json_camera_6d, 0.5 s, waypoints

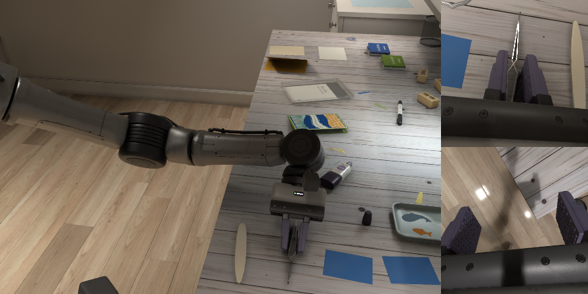R -120 237 414, 35 42 84, 84 26 -48, 94. L 129 173 803, -16 94 -29, -98 -11 19, 19. Base. Camera 603, -1 -84 -54
{"right": {"position": [-0.120, 0.237, 0.414], "rotation": [0.421, -0.870, 0.257, 0.838, 0.264, -0.477], "gripper": 0.094}, "left": {"position": [0.129, 0.173, 0.803], "rotation": [-0.150, -0.310, -0.939, -0.975, -0.110, 0.193], "gripper": 0.019}, "base": [0.000, 0.000, 0.000]}

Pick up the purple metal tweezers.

{"right": {"position": [-0.120, 0.237, 0.414], "rotation": [0.421, -0.870, 0.257, 0.838, 0.264, -0.477], "gripper": 0.094}, "left": {"position": [0.129, 0.159, 0.801], "rotation": [-0.176, -0.294, -0.939, -0.968, -0.123, 0.220], "gripper": 0.012}, "base": [0.000, 0.000, 0.000]}
